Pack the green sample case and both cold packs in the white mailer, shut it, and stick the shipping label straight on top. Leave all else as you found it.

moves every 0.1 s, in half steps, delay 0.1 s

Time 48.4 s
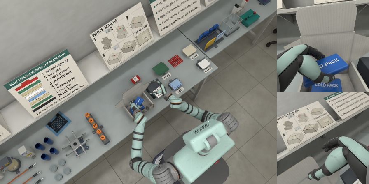C566 R510856414404524516514492599070t512498605i518580605m503580605e606891371 L483898401529576558584509446051t513489604i517424607m504426606e484884291

L495526509500500500500
hold
L502498499
L502496499
L502496499500502500500
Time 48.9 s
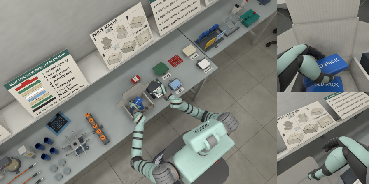C566 R510856414404524516514492599070t512498605i518580605m503580605e606891371 L483902403529576557584509446051t513489604i517424607m504426606e484884291

L501496498499508502500e480488498
L499498496499514504500
L498498493499522504500
L498498493499528504500
L498500493498530506500
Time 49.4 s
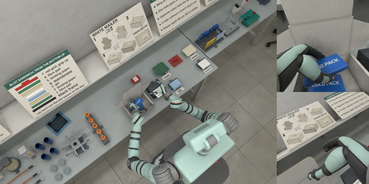C566 R510856414404524516514492599070t512498605i518580605m503580605e606891371 L483903402536578551573510433051t513489604i517424607m504426606e476879290

L498506491498528506500
L500522494499520504500
L501536496499512502500
L501542498500506500500
L501542498
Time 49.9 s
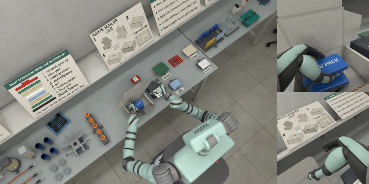C566 R510856414404524516514492599070t512498605i518580605m503580605e606892371 L482911401541580544561512421051t513489604i517424607m504426606e472875289

L501532498
L502518499
L502506499
hold
L501496498
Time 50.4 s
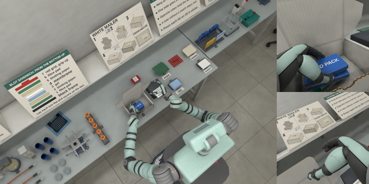C566 R510856414404524516514492599070t512498605i518580605m503580605e606892371 L482917401542580544561512421051t513489604i517424607m504426606e474877289

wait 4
L501496496
hold
hold
hold
R478488498493504496500e466486515 L502498499t500492499i500502500m500507499
R449478495486510492500e431470530 L502500499t501500500i500501500m500501500
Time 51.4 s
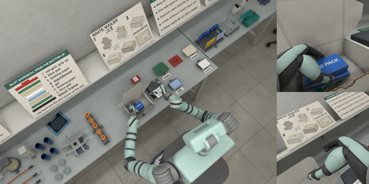C566 R508855414405526517516494599070t512498605i518580605m503580605e604890372 L482917400541580544561512422051t513489604i517424607m504426606e474877289

R426468491484516491500e401454531 Lt500501500i500499500m500499500
R410462488485518494500e383446514 Lt500501500i500498500m500498500
R404466486493520502500e392450493 Lt500501500i500497500m500497500
R407480483501518511500e417452492 Lt500502500i500497500m500497500
R422504490508514517500e449464502 L502492499t500503500m500497500
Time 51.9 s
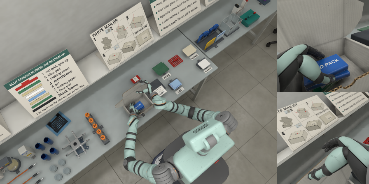C566 R483848412409528530532503595070t512498605i518580605m503580605e577877375 L482917400542579544561512422058t513492604i517421607m504423606e474877289

R442526498511508518500 L504484499t500507500i500497499m500499500
R472534496509504513500 L505466497t499507500i500497499
R497532489 L505448491
R517526476501500502500 L499438477499498498500e473480479
R529518465 L485434458499496496500i501495498
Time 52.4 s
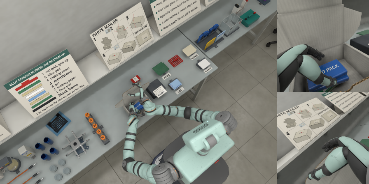C566 R476856410408517535536500593070t512498605i518580605m504580605e575878373 L482907398542579544562511422066t513499604i517421607m504421606e470875286

R533518460501500502500 L463440441500494492500i501497498
R530524461501500504500m498501501e530526484 L441450431499490489500i500501498
R527534466m498501501 L424458432500488485500
R522544475m495500501 L412466439503488484500
R515556484493500494500m492499501 L403472453505486483500
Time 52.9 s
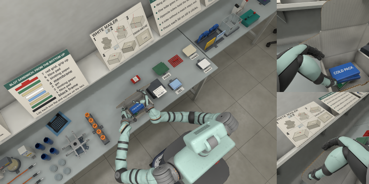C566 R484862399408514536536499593071t512498605i519580605m509582605e583885367 L464894380546574549570505428065t513500604i517422605m504421606e459865268

R509556490491500487500 L399474468508484481500
R506552493488498478500m494499500e507508490 L402470494514486481500
R506548495486498471500e497498503 L411468518518488482500
R500544500485500464500m497499500e486486513 L430470532516490488500
R496538507485500464500e477478520 L454474535513494491500
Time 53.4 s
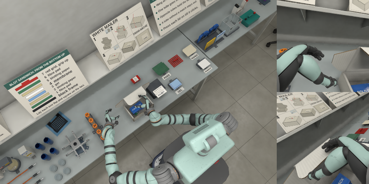C566 R484879397415542533536500593070t512498605i518580605m502580605e583886366 L437885382551558564578500438065t513500604i517422605m504421606e455857268

R496522505489500474500e480482517 L479484523
R502502501m499501500e490492507
R514478489502500509500e509506496 L504496501500498500500
R525460478507500525500m500502500
R538454476511500528500m500502500
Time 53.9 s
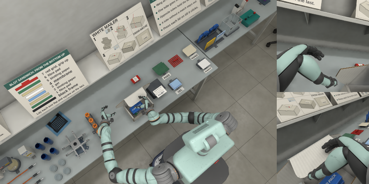C566 R486877395415542533536500593070t512498605i518580605m501580605e583885367 L435884384551556565579500439065t513500604i517422605m504421606e455857271

R545454476508500521500m500502500
R545460480504500514500m501502500
R542470483m502501500
R526482489m502499500
hold
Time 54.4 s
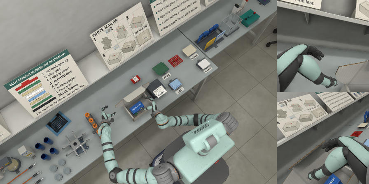C566 R496868390411531534536500593071t512498605i518580605m503582605e591889365 L436884384551556565579500439065t513500604i517422605m504421606e455857271

hold
hold
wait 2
R506498500 L506496500
hold
hold
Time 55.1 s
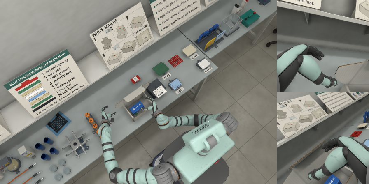C566 R497868390411531534536500593070t512498605i518580605m504581605e591890365 L436884384551556565579500439065t513500604i517422605m504421606e455857271

hold
R522506519501488496500t500505500i500494500m500495500e532498539 L505498506499500502500t500493500i500507500m500505499
R544516542500478492500t500511500i500488500m500489500 L507498510t500488500i500512500m500511499
R559522567500468487500t500512500i500488500m500488500e597494566 L511498514t500487500i500513500m500512500
R565524584501462484500t500511500i500488500m500488500e612484564 L509498511499498502500t500488500i500513500m500512500
R559518590501460484500t500511500i500488500m500488500 L505496506t500493500i500507500m500508500
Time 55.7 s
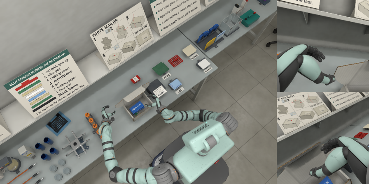C566 R506873401409539517517498599048t512508605i518569605m504570605e612888379 L437885386550557565579500439042t513488604i517434605m504433605e455857273

R548512593501462484500t500510500i500495500m500495500 L502496501i500502500m500501500
R535508594500466485500t500508500i500495500m500494500 Lt500501500i500501500m500501500
R523504590500468487500t500503500e558402588 Lt500497500i500503500m500504500
R512504587500470487500m500498500e534398577 Lt500496500
R503508582501472490500t501507498i500494499m500497499e509404561 Lt500495500m500501500
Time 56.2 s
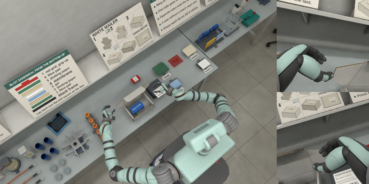C566 R516877425415551486482498598027t512519605i517559605m504559606e631864403 L437885387550557565580500439030t513483604i517440605m504439605e455857273

R493514575500474492500t500501500i500499500m500499500 Lt501488498i500507499m500503499
R487524565500478492500i500501500 Lt500499500i500501500m500501500
R485528552500484494500 Li500499500
R485526535499490496500
R492514519
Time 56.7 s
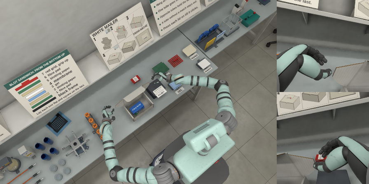C566 R514883443423556469463500593025t513520605i518558605m504558606e625846413 L437885387550557565580500439023t513478604i517443605m504442605e455857273

hold
hold
hold
hold
hold
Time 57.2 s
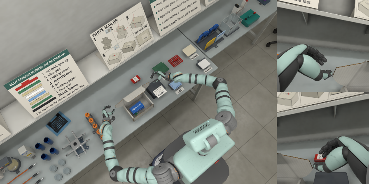C566 R513885445424557469462500592025t513520605i518558605m504558606e624845413 L437885387550557566580500439024t513479604i517442605m504442605e455857273

R499498496 L501498498
R499498496
hold
hold
R491500489502500501500t500506500i500495500m500494500 L511502505t500495500i500504500m500505500
R481506480 L523506515498502499500
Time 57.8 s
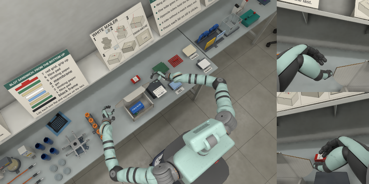C566 R512885445424557469462500592025t513520605i518558605m504558606e623847413 L437885387550557566580500439024t513479604i517442605m504442605e455858273

R472510473t500506500i500495500m500494500 L533508524m500505500
R467510470t500505500i500495500m500494500 L538510528t500496500i500504500m500505500
R469510472t500505500i500495500m500494500 L534508525t500496500i500504500m500505500
R477508479t500505500i500495500m500494500 L526506518t500496500i500504500m500505500
R487500486t500505500i500495500m500494500 L516502509t500496500i500504500m500505500
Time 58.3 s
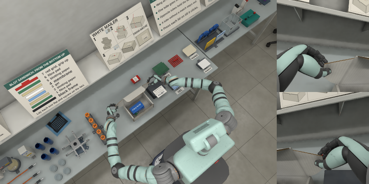C566 R504888438424557469462500592007t513529605i518550605m504548606e617855410 L445888394550557565579500439010t513472604i517449605m504450605e458861279

R498498493t500505500i500495500m500494499 Lt500496500i500504500m500505500
Rt500501500i500494500m500499499 Lt500496500i500504500m500505500
Rt500504498i500498499m500497498 Lt500499500i500504500m500500499
Rt501508497i500497498m500496498 Lt500501500i500505500m500500499
Rt501512495i500495496m500494497 Lt500498499m500502499
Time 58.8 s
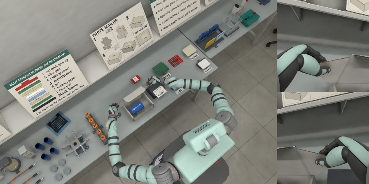C566 R503889437424557469462499592000t512532605i518544606m503545606e616855410 L447889394550557565579500439002t513469605i517454605m504454606e458862279

R502502499t501513496 L502500499t500494498i500501499m500504499
R502504499500502500500t501512496 L502504499t501490497i500503498m500504499
R504504493500510500500i499496498 L508504494500492500500t501488496i500505497m500505498
R505504489500518500500t501510496 L513504491500482500500
R509504484500526500500 L515502490500474500500
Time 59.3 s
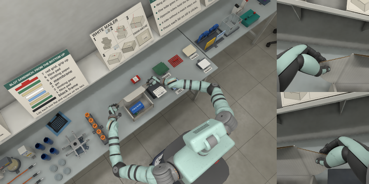C566 R503889436422557474468499595000t513534604i518544605m503546606e617861407 L448889394546557568583500444000t513467604i518456605m503454606e461865278

R508504479500534500500e494566457 L518502489498466499500
R506502479500538500500 L520502489500462500500
R506502479500540500500 L519502491499462502500
R504502478500540500500m501492497 L523502492500462500500
R501502475500538500500 L525502493500462500500t501491497m500508496
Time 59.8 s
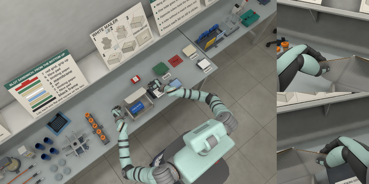C566 R505889432418557499498499600000t512534604i517544605m503547606e613877393 L451890391524558578596500471000t512466604i518456604m503453606e477882278

R498502470498534501500 L528502496500466500500
R497500468498532501500 L532500499500470500500e563530527
R493498467500526500500 L534500499500474500500e555522527
R489498466500518500500 L535500502500480500500
R485498466500512500500 L536498506500488500500
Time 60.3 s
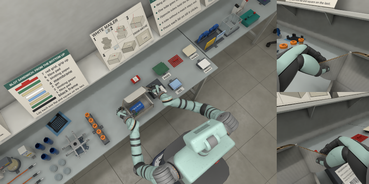C566 R505889425421557522527500596000t513534604i517545605m504545606e603886379 L457890389501558582600500499000t513466604i518456605m503455605e493890284

R482498470e472504481 L534496512500494500500m501505498e516504515
R479498473500502500500e476500491 L533498516e496496513
R476496476t498510497m500496498e476498491 L528496517i499506498m501502499e496496513
R477496481 L523496515e498496514
R478498481499498502500 L520498516e497494512
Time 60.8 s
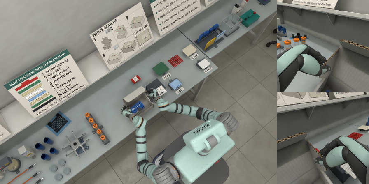C566 R500889419423558527532499595002t515533604i517548606m503545606e596887376 L465889392496558581600501504001t515467604i518452606m503455605e495890288

L515498513t497491497m500505498e496494507
Rt495510496m501492496
R492498493
hold
hold
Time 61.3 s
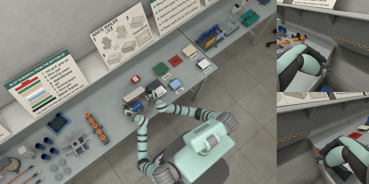C566 R499889418423558527533499595003t515533604i517550606m503547607e595887375 L466889394496558581600501505006t515468605i517447607m503452606e495890289

R494502486499498504500t494508497 L507504498502506499500t496490497i500514495m501507497
R494508479500498506500 L510508495504506499500
R497514474500498506500 L512514489507506498500
R500518473500498506500 L514520487507508498500
R502522473500496508500 L516524488507506498500
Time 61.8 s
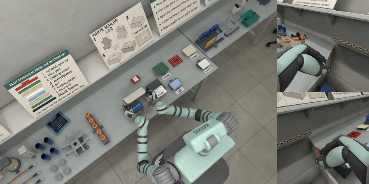C566 R500891415422555530535499594005t513532604i517551607m503548607e596889371 L468891391497555583600501503008t513470605i517447607m503452606e495891284

R505526476500494508500 L516526488507504498500
R506528481500494508500 L514528487507504498500
R506530485500496506500 L512528487507504498500
R508532488500496506500e524506503 L508528486507504498500e496504470
R509532490500496506500 L506528487506504500500e492502471
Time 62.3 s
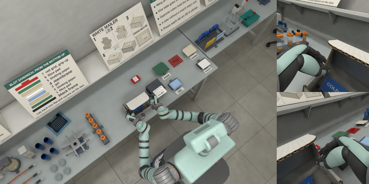C566 R502898410418549531535499594006t511531605i518551607m503547607e603891369 L470898387497549587600501503007t510470605i518448607m503452606e497894276

R512530495500496506500t500511497 L502528486506504500500t503488496
R513528498500496506500 L498526487507504498500
R511522499501496504500i499488496 L497520489
R510518501e514504494 L496514491502502499500i499512496
R508510500499498502500t501512496 L498508493t503489497i499513496
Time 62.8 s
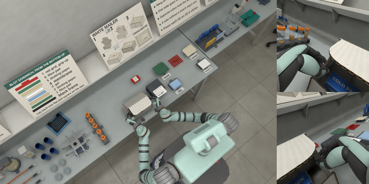C566 R506904410416544531534499594004t511530605i517547606m504546606e608893368 L469905383499545589600500501004t510469604i517452606m503453606e497894271

Lt503490497i500510496m500505498
Lt502491497i500508497m500503499
Lt501489497
Rt498513496i500493497m500496498 Lt501491498i500506498m500502499
Rt498511497i500494498 Lt500497499i500502499m500501499
L502498501498502499500t500501500i500499500m500499500
Rt498510497i500495498m500497499 Li500499500m500498500
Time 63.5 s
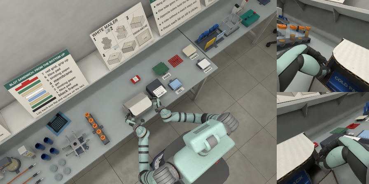C566 R506905409415544531534499594004t513529605i518547606m503544605e608893367 L469906382499545589600500501005t512472605i518453605m503455605e497894270

L502496501498500499500t500501500i500498500m500497500
Lt500502500i500498500m500496501
Rt498509497 Lt500505500i500494500m500492501
R502500501 L504496495t501511499i500489500m500488500
L508496488t501517498i500485500m500485500
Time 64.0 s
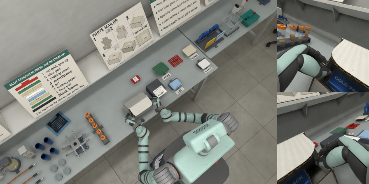C566 R506905410415544530534499594003t513530605i518547605m503545606e608893367 L469906382499545589600500501015t512476605i518448605m503449606e497894270

L519496477t501517499i500483500m500483500
Rt498508498 L527492464499502502500t500512500i500486500m500485500
L529482457496508505500e496498455
L524470459496514507500e476488453
L513454470492524512500e449476460
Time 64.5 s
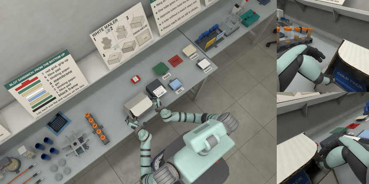C566 R506905410415544530533499594003t512531605i518547605m503545606e608893367 L475903374502547588600502497054t512494604i518428605m503428605e497894260

L504438480487532517500e423462471
L502430492484536520500e406448487
L503430503484540520500
L504438516482542518500
L507446527483542516500
